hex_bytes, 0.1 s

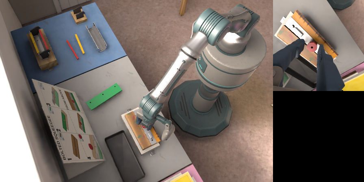R 71 1192 434, 0 100 0, 84 0 -55, 42. Base. Camera 2111, 1 88 47, 100 -1 0

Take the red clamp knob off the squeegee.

7C57F88057FF801AAE874800800800
